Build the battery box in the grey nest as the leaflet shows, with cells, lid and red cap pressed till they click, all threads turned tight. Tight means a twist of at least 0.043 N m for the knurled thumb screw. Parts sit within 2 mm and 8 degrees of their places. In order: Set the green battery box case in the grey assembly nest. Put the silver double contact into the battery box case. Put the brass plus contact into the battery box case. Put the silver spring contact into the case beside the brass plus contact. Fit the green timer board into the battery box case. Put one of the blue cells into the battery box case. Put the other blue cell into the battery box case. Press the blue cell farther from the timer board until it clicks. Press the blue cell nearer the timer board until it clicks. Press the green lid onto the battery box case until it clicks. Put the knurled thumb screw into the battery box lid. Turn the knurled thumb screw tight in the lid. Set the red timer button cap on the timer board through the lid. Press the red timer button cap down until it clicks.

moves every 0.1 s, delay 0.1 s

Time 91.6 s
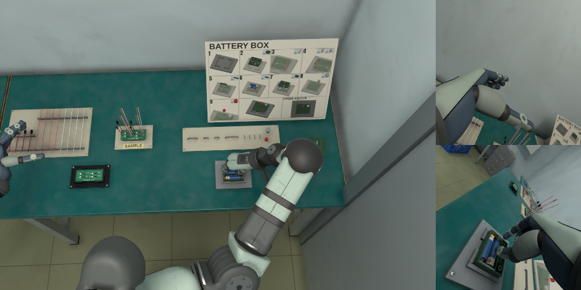C566 R513808358479598501402479499009t513524605i513555605m506537562r492534555e548707328 L388725348580509559558513419081t513510603i518411604m503411605r489410602e339712235

R500499498
hold
hold
hold
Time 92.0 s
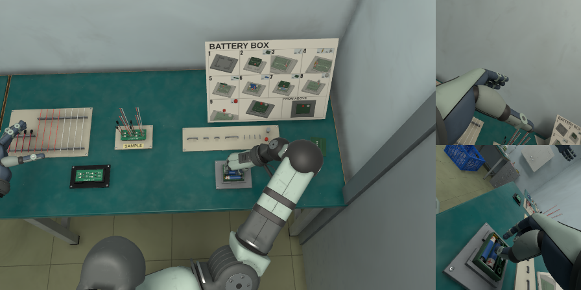C566 R512807357477597499403477496009t513524605i513555605m506537562r492534555e549709329 L388725348580509559558513419081t513510603i518411604m503411605r489410602e339712235

hold
hold
R498499499
hold
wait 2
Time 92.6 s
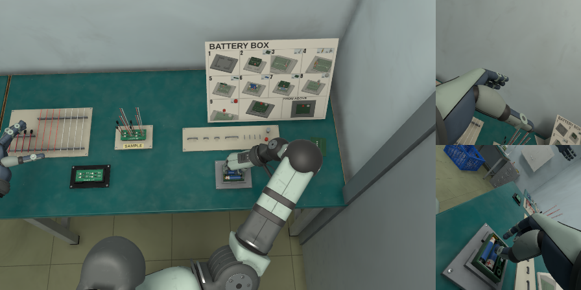C566 R512807357478597499403478496009t513524605i513555605m506537562r492534555e548708329 L388725348580509559558513419081t513510603i518411604m503411605r489410602e339712235

Rt503502500i500503501m500500501
Rt523511498i499520500m499502514r500499506
Rt539527488i501541494m497522537r498507528
Rt540541474i508556480m497565538r495541545
Rt520549463i507545478m496589509r492578528
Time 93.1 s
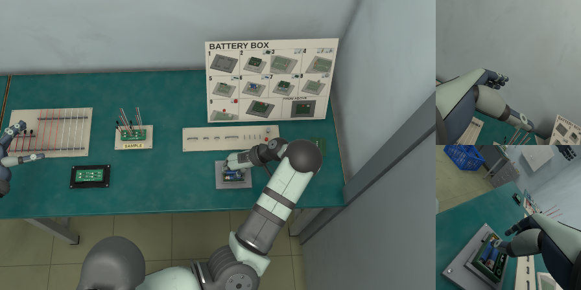C566 R512807357478597499403478496012t542538601i512582604m504544588r492534572e548708329 L388725348580509559558513419081t513510603i518411604m503411605r489410602e339712235

Rt499541467i507524485m501572488r493582500
Ri505508493m502536481r498554481
Rt495509492i502499501m502507494
Rt496496504i496481514m500488509r502498501
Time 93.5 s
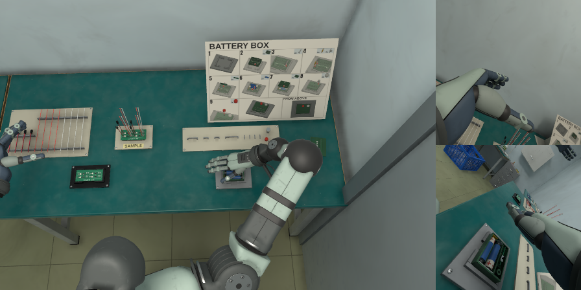C566 R512807357478597499403477496024t551585564i521616586m503626588r485620584e548708329 L388725348580509559558513419081t513510603i518411604m503411605r489410602e339712235

Rt493482511i493453522m500442516r503460517
Rt484470510i494434517m501416489r505424502
Rt474462501i498440505m502427467r506423471
Rt476469495i500464498m502463462r504451459
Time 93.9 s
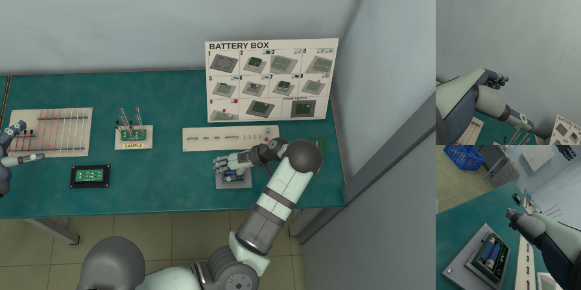C566 R512807357478597499403478496000t540565574i514565608m504556596r488564598e548708329 L388725348580509559558513419081t513510603i518411604m503411605r489410602e339712235

Rt483479494
Rm500498493
Rt496496498i500497499m500500495r500499495
R500502498500499500500t498498498r500500496
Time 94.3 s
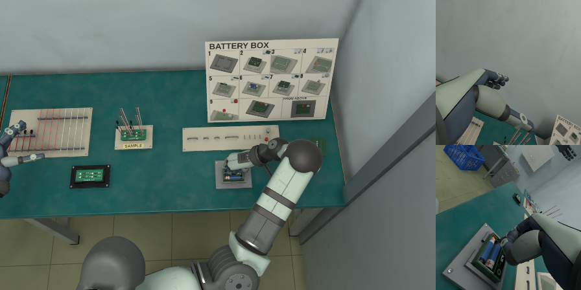C566 R512807357478597499403477496000t519539569i514542605m505536565r491533560e548708329 L388725348580509559558513419081t513510603i518411604m503411605r489410602e339712235

R500506496t499499499r500501496
R500509495
R500510496
R501510498
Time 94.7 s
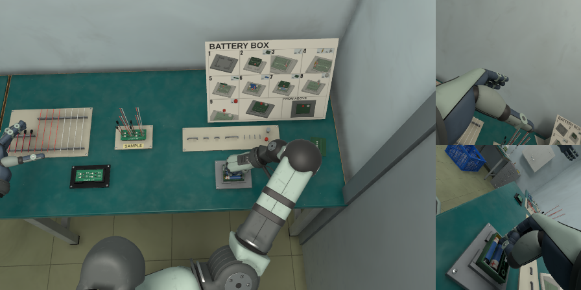C566 R512810356477597499403477495000t518537567i514541605m505537562r491534555e548711330 L388725348580509559558513419081t513510603i518411604m503411605r489410602e339712235

R501508499
R501507499
R502510499
R503513499i500501500
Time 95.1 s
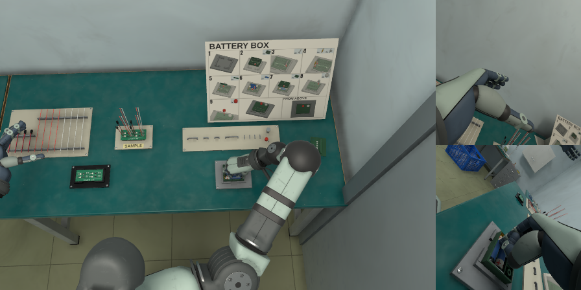C566 R511812356477597500403477495000t518537567i515539604m505537562r491534555e549713330 L388724347580509559558513419081t513510603i518411604m503411605r489410602e339712235

R504515499
R505516499
Ri499504502
Ri499505502
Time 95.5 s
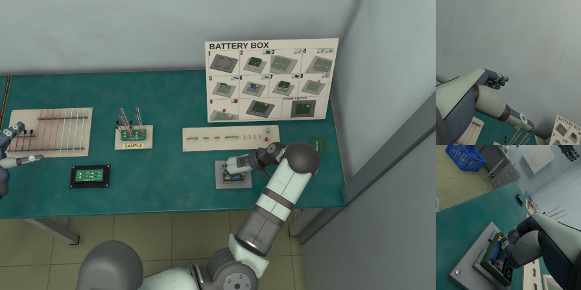C566 R511812356476597500403476494000t518537567i515537603m505537562r491534555e549714331 L388725347580509559558513420081t513510603i518411604m503411605r489410602e339712235

hold
Ri499504501
hold
Ri499505502
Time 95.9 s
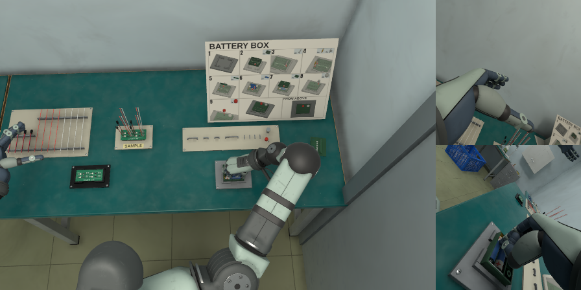C566 R511812356476597500403476494000t518537567i515538603m505537562r491534555e549714330 L388724347580509559558513419081t513510603i518411604m503411605r489410602e339712235

Ri499507502
Ri499506502
Ri499505501
Ri500503500
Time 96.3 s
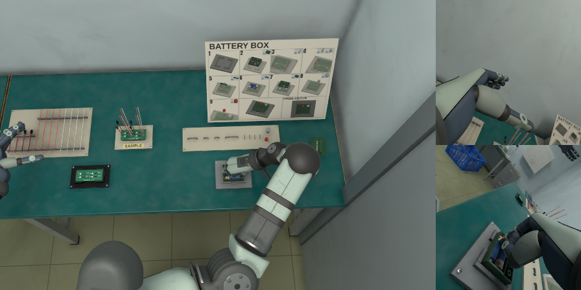C566 R512812356476597500403476494000t518537567i515539604m505537562r491534555e549714330 L388724347580509559558513419081t513510603i518411604m503411605r489410602e339712235

hold
Ri499505501
hold
Ri499506502
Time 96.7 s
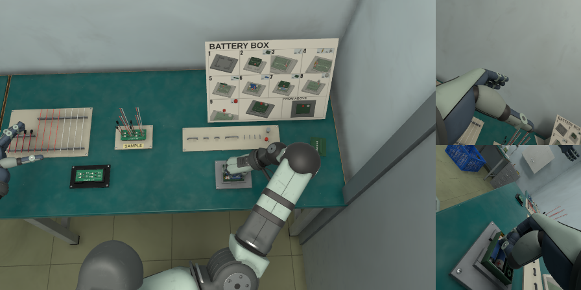C566 R511812356476597500403476494000t518537567i515538604m505537562r491534555e549714330 L388724347580509559558513419081t513510603i518411604m503411605r489410602e339712235

R504512499i499506502
R503507499i499507502
R502501499i499505501
R501495499i499506502
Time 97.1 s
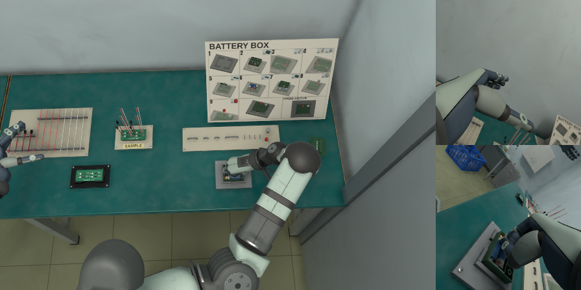C566 R512812356477597499403477495000t518537567i514540605m505537562r491534555e549713330 L388725348580509559558513419081t513510603i518411604m503411605r489410602e339712235

R499492502i499506502
R499493506i500502501
R499498509i500497499
R500503508
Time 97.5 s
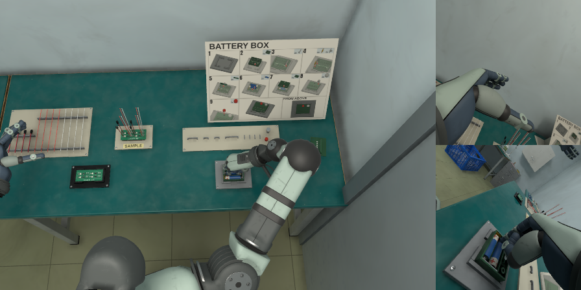C566 R512810359477597499403477495000t518537567i514543606m505537562r491534555e548712330 L388724347580509559558513419081t513510603i518411604m503411605r489410602e339712235

R500507505
R501508502i500499500
R501508500
R502510499
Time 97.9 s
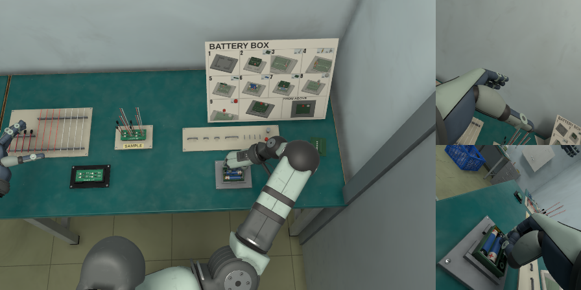C566 R511812361477597499403477495000t518537567i515540604m505537562r491534555e548715331 L388724347580509559558513419081t513510603i518411604m503411605r489410602e339712235

R503512499
R504515499
hold
hold
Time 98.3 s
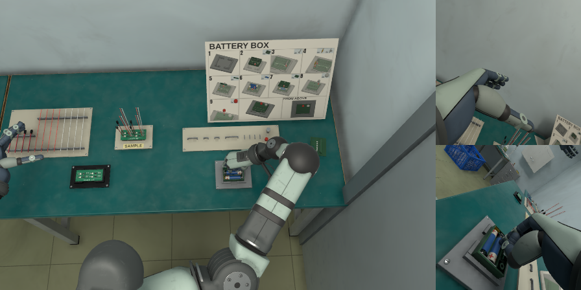C566 R511812361476597500403476494000t518537567i515539604m505537562r491534555e549716331 L388724347580509559558513419081t513510603i518411604m503411605r489410602e339712235

R504515499
hold
Ri500503501
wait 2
Ri499502501
hold
Ri499503501
R504513499i499504501
R504509499i499505501
R503501499
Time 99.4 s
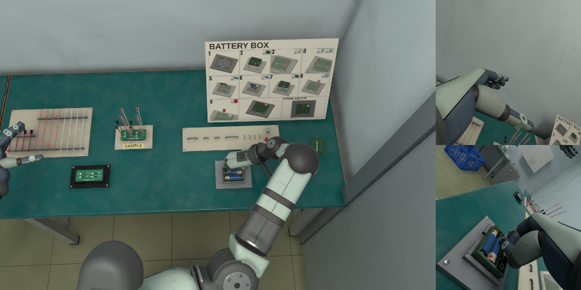C566 R511812361476597500403476495000t518537567i515539604m505537562r491534555e549715331 L388724347580509559558513419081t513510603i518411604m503411605r489410602e339712235

R502493499499503499500i499503501
R500487498500510499500i499502501
R499485496500519498500i500498500e506477487
R498489495500527498500
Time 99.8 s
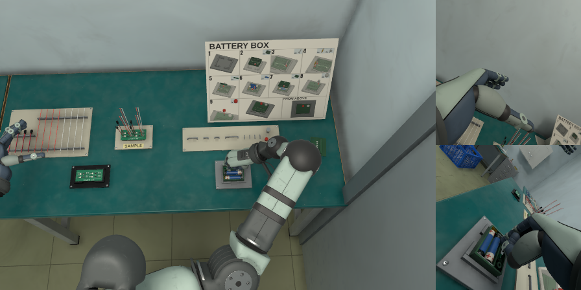C566 R512809361478598501403478505000t518537567i514544606m505537562r491534555e550708328 L389725348580509559558513419081t513510603i518411604m503411605r489410602e339712235

R498493496500531497500
R499495498500528497500i500498499
R499496499499522498500
R500498499500514499500
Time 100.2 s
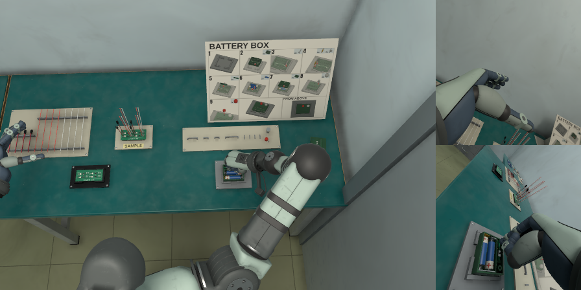C566 R511806360484598508414482548000t518537567i515540604m505537562r491534555e551701323 L388724348580509559558513419081t513510603i518411604m503411605r489410602e339712235

hold
R500500498500501500500i500499500
Ri500498500
Ri500499500
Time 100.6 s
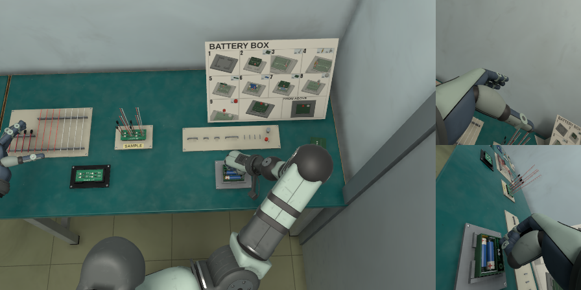C566 R511806360485598509417483552000t518537567i515540604m505537562r491534555e551700322 L388724348580509559558513419081t513510603i518411604m503411605r489410602e339712235

Rt500500502i500502501m500500501
Rt499498515i499515504m500501510
Rt497484532i501532504m499510528
Rt496464534i502542500m499535539
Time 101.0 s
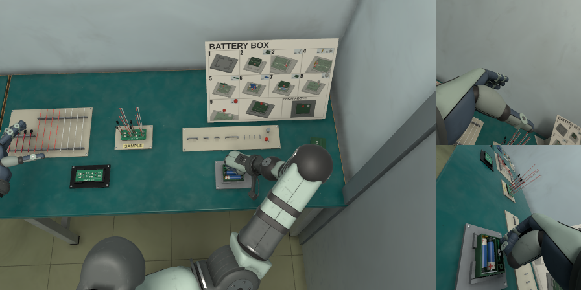C566 R511806360485598509417483552000t517535582i514552608m505537573r491534555e551700322 L388725348580509559558513419081t513510603i518411604m503411605r489410602e339712235

Rt496456522i504536497m500546533
Ri505522496m501543516
Rt499481499m501525503
Rt499492499m501512500
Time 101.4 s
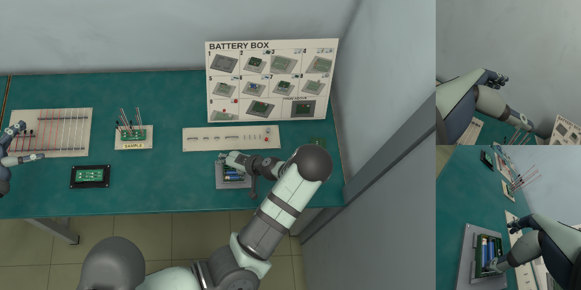C566 R511806360485598509416483552080t513492604i519588605m505587605r491534555e551701322 L388725348580509559558513419081t513510603i518411604m503411605r489410602e339712235

hold
Rm500502500
hold
R501499500500502500500
R502498500500507500500
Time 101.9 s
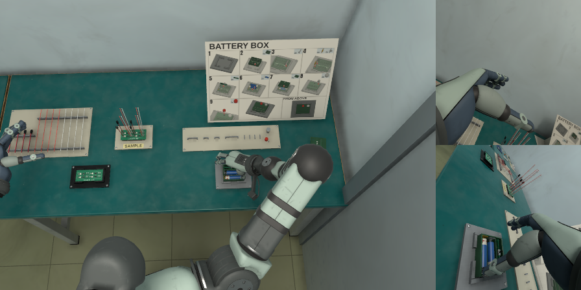C566 R511806360485598509418483554080t513490603i520589604m505590606r491534555e551700322 L388725348580509559558513419081t513510603i518411604m503411605r489410602e339712235

R504497500500514499500t500507501i500497501m500496500
R508496501499522499500t500511501i500493501m500493500
R513495504499528499500t500513501i500490501m500490500
R518495506499530499500t500512500i500489500m500489500
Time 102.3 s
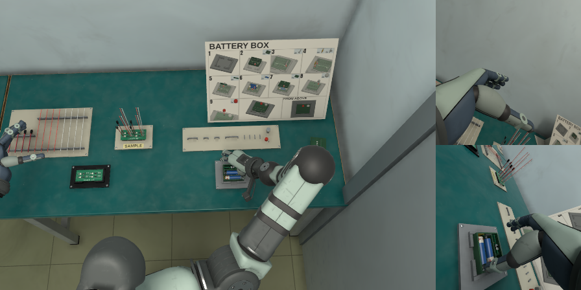C566 R516804361491599512441485579067t513501605i520580606m505582606r491534555e552697320 L388725348580509559558513419081t513510603i518411604m503411605r489410602e339712235

R524496507498530499500t500512500i500490500m500489500
R530496509498530499500t500512500i500490500m500489500
R534497511499530499500t500512500i500489500m500489500
R538497512499531499500t500512500i500490500m500488500e490491501
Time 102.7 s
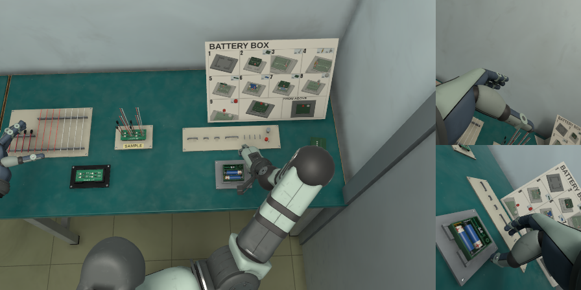C566 R527803365496599512476487596044t513513605i519569606m505570606r491534555e549693319 L388725348580509559558513419081t513510603i518411604m503411605r489410602e339712235

R542497513498531499500t500511500i500490500m500488500e488492503
R543498514498531500500t500505500i500490500m500488500e486494506
R544499515498531500500t500503500i500494500m500495500e486498508
R545499515498531500500t500499500i500498500
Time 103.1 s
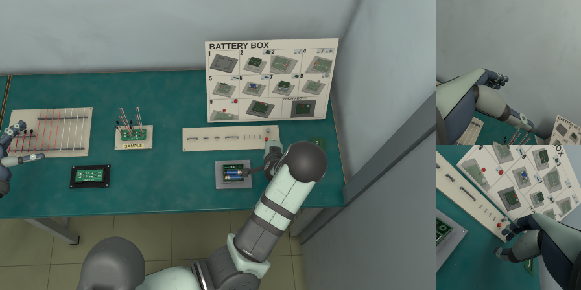C566 R549803373502600508527491596022t513522605i519557606m505557606r491534555e544691321 L388725348580509559558513419081t513510603i518411604m503411605r489410602e339712235

R545500514499531501500t500505499i500497499m500498499r500500499
R546501514499531501500t500501500r501500500
R545502514498531501500m500499500
R543502514499532501500t500504499i500497499m500497499r500500499
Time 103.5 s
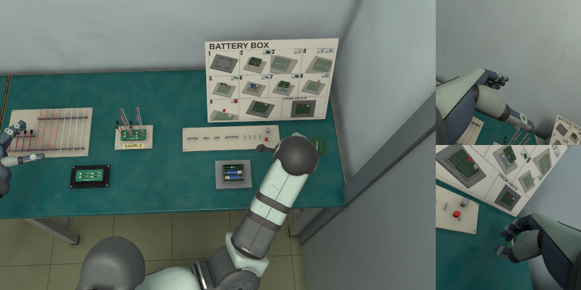C566 R566803378504600505563494577018t513524604i520555605m505555605r492534555e542695325 L388725348580509559558513419081t513510603i518411604m503411605r489410602e339712235

R540503512499532501500t500501500i500501500m501500500r500500501
R537504511499531501500t500505499i500499500m500498499r499500500
R532504510499531501500t500498501i500501501m500501501r500500501
R527505508500530502500
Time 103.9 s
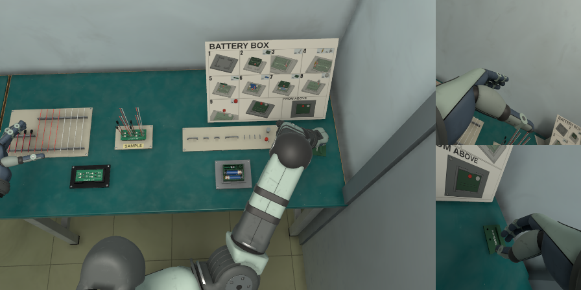C566 R583806384503600501594497534015t513526604i520554605m505554605r492534555e541705331 L388725348580509559558513419081t513510603i518411604m503411605r489410602e339712235

R521506506500529502500
R516507504500529501500
R510505503500524501500
R505503502500517501500
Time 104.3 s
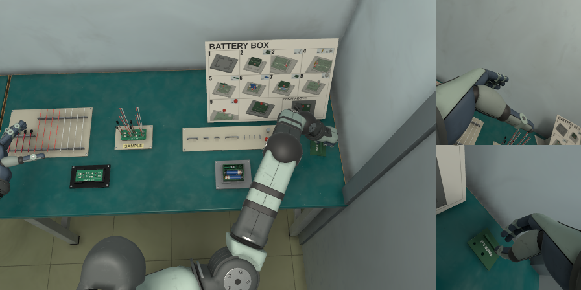C566 R589809386500600500600500496018t513524605i520555605m505555606r492534555e538718337 L389725348580509559558513419081t513510603i518411604m503411605r489410602e339712235

R502502500501510500500
R501500499
R500499499500500500500
hold
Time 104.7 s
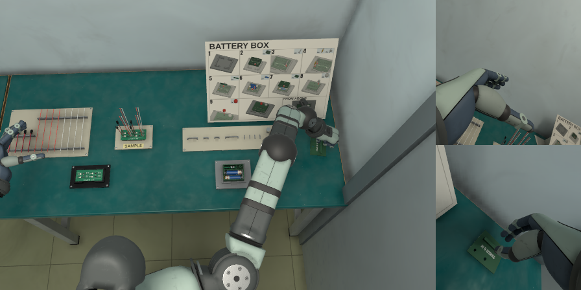C566 R590810386500600500599500490018t513524605i520555605m505555606r492534555e537721338 L389725348580509559558513419081t513510603i518411604m503411605r489410602e339712235

hold
R500502499
R500505498
R500509498
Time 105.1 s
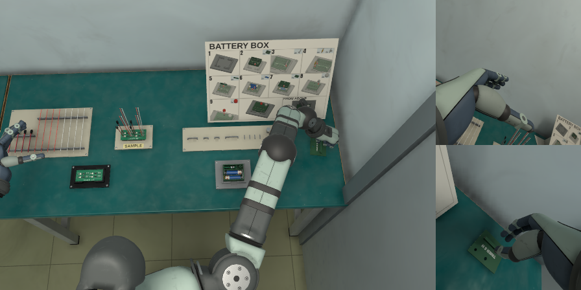C566 R590811386500600500600500490018t513524605i520555605m505555606r492534555e537722338 L388725348580509559558513419081t513510603i518411604m503411605r489410602e339712235

R499513498
R500513498
R500510499
R499507499
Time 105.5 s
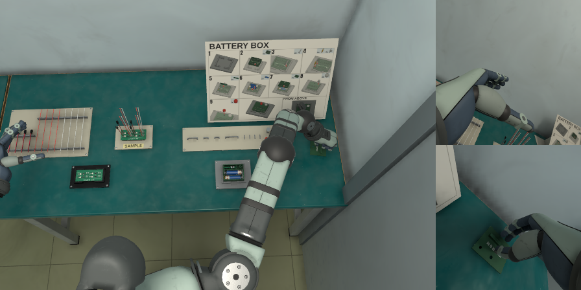C566 R590817386500600500600500490018t513524605i520555605m505555606r492534555e537727339 L389725348580509559558513419081t513510603i518411604m503411605r489410602e339712235

hold
R500500499
Rt500503500i500498500m500498500
Rt500506500i500495500m500494500
Rt500507500i500495500
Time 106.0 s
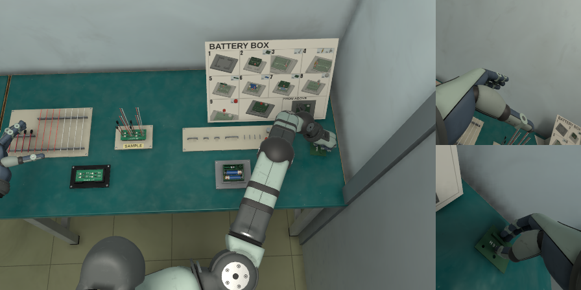C566 R590817386500600500600500490015t512525605i520553606m505553606r492534555e537728339 L388725348580509559558513419081t513510603i518411604m503411605r489410602e339712235

Rt500507500i500494500m500494500
Rt500507500i500494500m500494500
Rt500507499i500494499m500496499
Rt500504498i500498499m500498498
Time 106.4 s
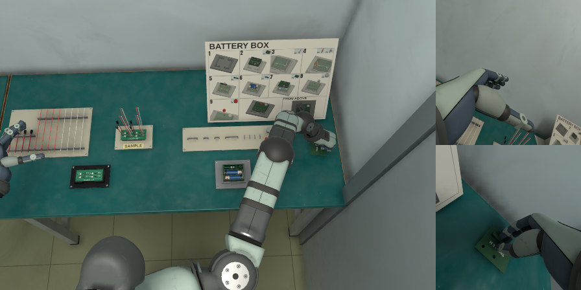C566 R590817386500600500600500490004t512531605i520548606m505548606r492534555e537728339 L388725348580509559558513419081t513510603i518411604m503411605r489410602e339712235

Rt501507497i499497499m500497498r500500498
Rt501508497i499497499
Rm500496499r500500497
Ri499496498m500496498
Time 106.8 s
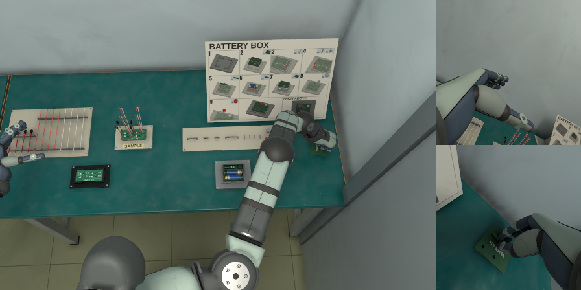C566 R590817386500600500600500490002t513533604i520547605m506547605r492534553e537728339 L388725348580509559558513419081t513510603i518411604m503411605r489410602e339712235

Rr500500498
hold
Rr500500498
R499496499
R499491498500501500500
R496484497500506500500r500501498
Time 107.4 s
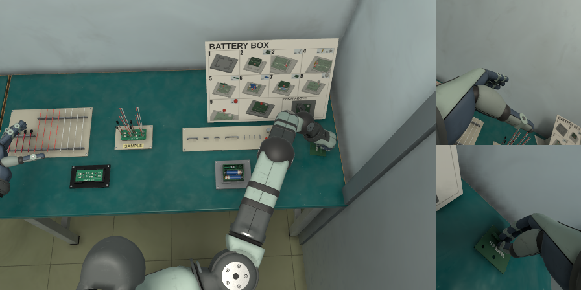C566 R589817386500600500600500490002t513532605i519547605m506547605r492534551e537726339 L389725348580509559558513419081t513510603i518411604m503411605r489410602e339712235

R490480495500512500500
R478480492501519500500
R467483487501524500500
R457487483500526500500
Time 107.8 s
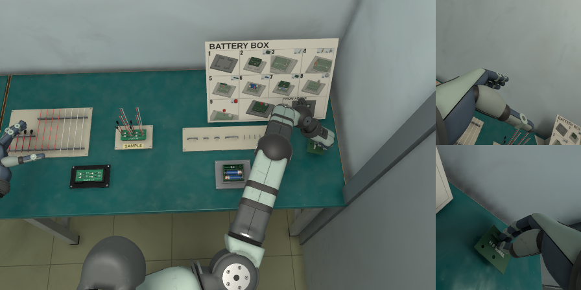C566 R583809384500600501595500469002t513532605i519547605m506547605r492535549e532722340 L389725348580509559558513419081t513510603i518411604m503411605r489410602e339712235

R449490480499525500500
R446493479500523500500
R446496478500522501500
R447498478500521501500e482490501
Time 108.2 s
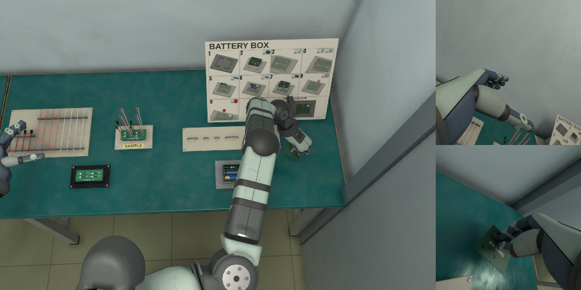C566 R561805376500600501578500437002t513532605i519547605m506547605r492535549e525717341 L388725348580509559558513419081t513510603i518411604m503411605r489410602e339712235

R448499479500520501500e480490502
R448499480499519500500e482492500
R448500480499520500500e486495500
R449502480500523501500e492497500
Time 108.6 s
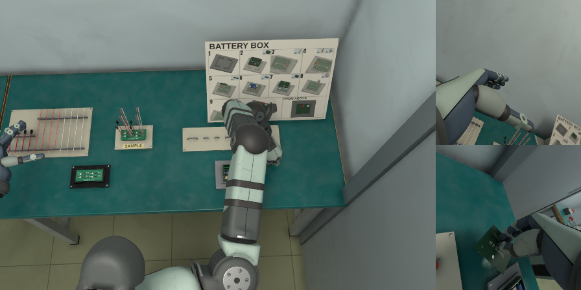C566 R538805367501600500556500417002t513532605i519547605m506547605r492535549e519713341 L388725348580509559558513419081t513510603i518411604m503411605r489410602e339712235

R450503480500525501500e499500500
R457503482500526501500e505502500
R466504486500526500500e510505500
R479504491500520500500e511506500
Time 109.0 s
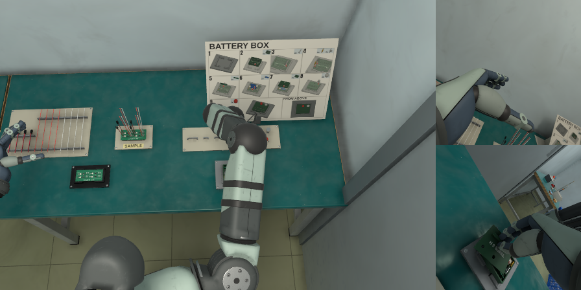C566 R518806359500600500522500402002t513532605i519547605m506547605r492535549e521713341 L388725348580509559558513419081t513510603i518411604m503411605r489410602e339712235

R490503495500513501500
R497501498500507501500
hold
hold
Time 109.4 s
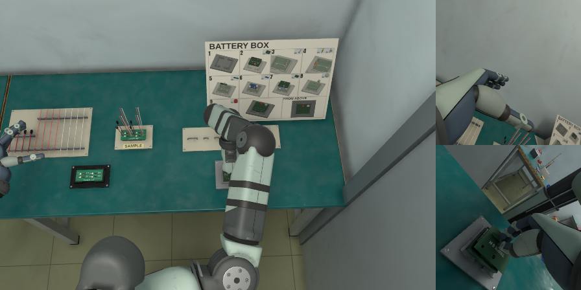C566 R514807358500600500505500400002t513532605i519547605m506547605r492535549e524714340 L388725348580509559558513419081t513510603i518411604m503411605r489410602e339712235

hold
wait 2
R502500499
hold
hold
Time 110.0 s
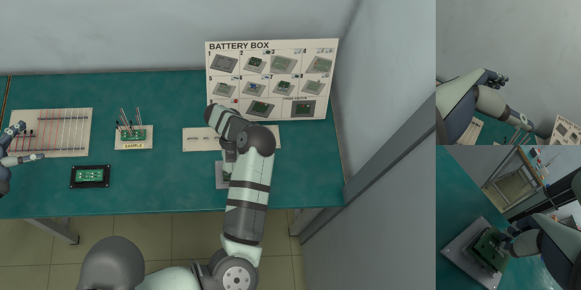C566 R514807358500600500505500400002t513532605i519547605m506547605r492535549e524714340 L388725348580509559558513419081t513510603i518411604m503411605r489410602e339712235

hold
R500502497502499500500
R500505497504498500500
R500505498
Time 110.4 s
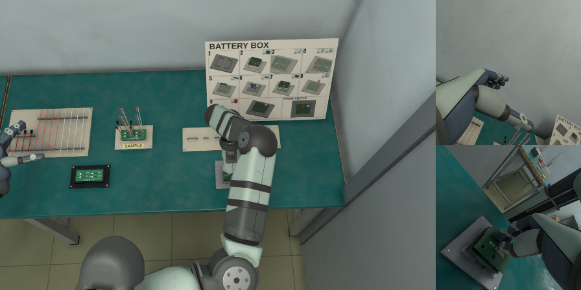C566 R514808357500600503506503400002t513532605i519547605m506547605r492535549e526714340 L388725348580509559558513419081t513510603i518411604m503411605r489410602e339712235

R500504498
R500504499501500499500
R501504499
R501503499500500500500
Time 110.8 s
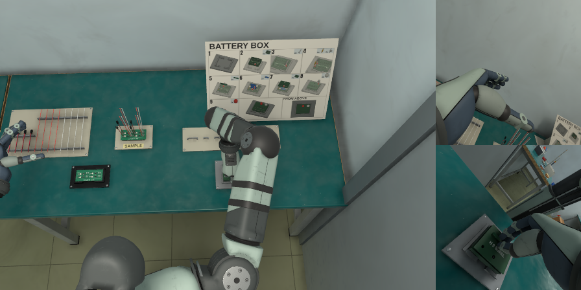C566 R514810357501600504507504400002t513532605i519547605m506547605r492535549e527715340 L388725348580509559558513419081t513510603i518411604m503411605r489410602e339712235

hold
R500501499
hold
hold
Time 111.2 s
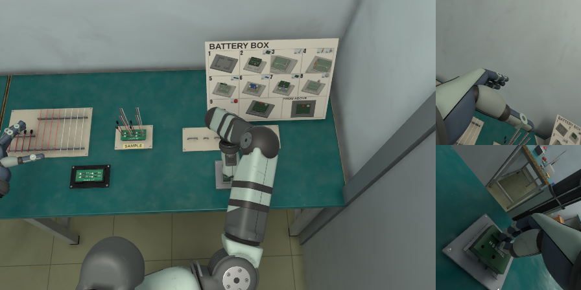C566 R514810357500600504506504400002t513532605i519547605m506547605r492535549e526715340 L388725348580509559558513419081t513510603i518411604m503411605r489410602e339712235

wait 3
R501503499
R501506499
R501508499t500508497i500498499m499498499r500501499
R501511499
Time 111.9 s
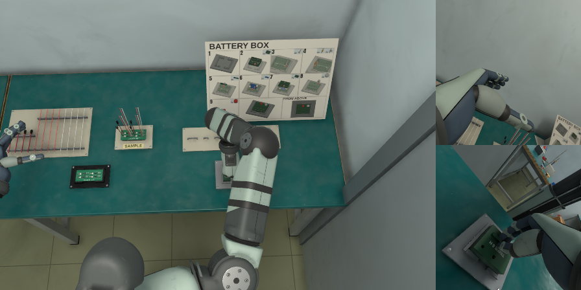C566 R514811357501600505506504400002t513532604i519547605m505547604r492535548e526716340 L388724347580509559558513419081t513510603i518411604m503411605r489410602e339712235

R501511500
hold
R501506499
R501501499
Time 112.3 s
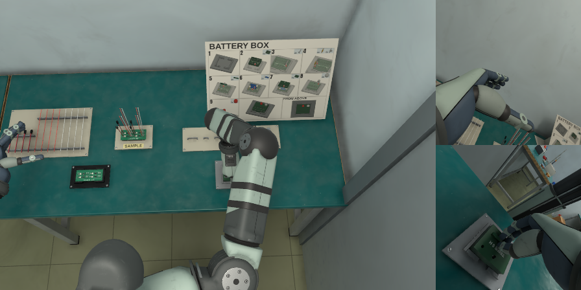C566 R514811357501600504506504400002t513532604i520547604m505547604r492536548e526716341 L388725347580509559558513419081t513510603i518411604m503411605r489410602e339712235

R501500499
hold
Rt501507498i500496499m500496499
hold
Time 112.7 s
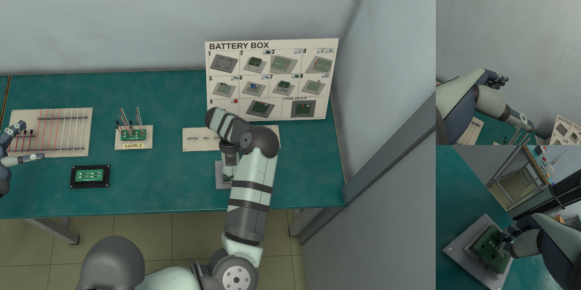C566 R514811357500600504507504400002t513532604i520547605m505547605r492536548e526715340 L388725348580509559558513419081t513510603i518411604m503411605r489410602e339712235

Rt501506498i500497499m500497499
Rt500502500i499500500m500499500
Rt500500499i499501500m500501500
Rt500499500i500502500m500502500
hold
Rt500499500i500502500m500502500
Rt500497500i500504500m500504500
Rt500491500i500509501m500509501r500499502
